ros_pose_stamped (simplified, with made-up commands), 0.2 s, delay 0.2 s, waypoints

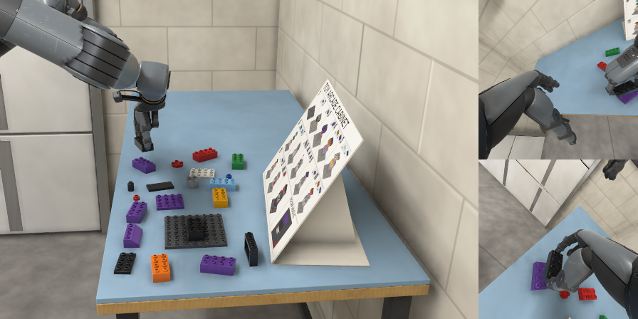R 552 -47 79, 1 1 -100, 36 93 1, 37, tips 15 10 124, 27 82 125, 6 44 64, -13 42 57. L 528 121 248, 0 0 -100, -100 0 0, 96, tips 17 13 122, 29 -106 123, 6 -107 125, -18 -107 121. Base. Camera -115 -1295 617, 57 72 -39, 79 -61 2
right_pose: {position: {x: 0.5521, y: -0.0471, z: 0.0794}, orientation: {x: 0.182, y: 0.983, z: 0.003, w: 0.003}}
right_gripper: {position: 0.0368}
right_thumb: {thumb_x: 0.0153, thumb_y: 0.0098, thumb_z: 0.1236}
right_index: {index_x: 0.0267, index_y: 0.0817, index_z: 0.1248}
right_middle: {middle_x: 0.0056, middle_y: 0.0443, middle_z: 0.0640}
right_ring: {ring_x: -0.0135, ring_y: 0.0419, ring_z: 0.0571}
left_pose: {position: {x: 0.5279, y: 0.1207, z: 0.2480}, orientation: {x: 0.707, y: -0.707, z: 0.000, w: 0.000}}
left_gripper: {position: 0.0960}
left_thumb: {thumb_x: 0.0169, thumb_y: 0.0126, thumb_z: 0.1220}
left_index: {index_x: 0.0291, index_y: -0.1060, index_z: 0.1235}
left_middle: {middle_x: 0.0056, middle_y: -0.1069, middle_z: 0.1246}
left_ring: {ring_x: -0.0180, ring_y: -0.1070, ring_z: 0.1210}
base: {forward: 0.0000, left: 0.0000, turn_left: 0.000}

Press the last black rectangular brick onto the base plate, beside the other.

right_pose: {position: {x: 0.5225, y: -0.1388, z: 0.0918}, orientation: {x: 0.231, y: 0.973, z: 0.002, w: 0.001}}
right_gripper: {position: 0.0213}
right_thumb: {thumb_x: 0.0231, thumb_y: 0.0522, thumb_z: 0.1125}
right_index: {index_x: 0.0237, index_y: 0.0398, index_z: 0.1109}
right_middle: {middle_x: 0.0056, middle_y: 0.0443, middle_z: 0.0639}
right_ring: {ring_x: -0.0132, ring_y: 0.0412, ring_z: 0.0575}
left_pose: {position: {x: 0.5276, y: 0.1212, z: 0.2484}, orientation: {x: 0.707, y: -0.707, z: 0.000, w: 0.000}}
base: {forward: 0.0001, left: 0.0000, turn_left: 0.001}
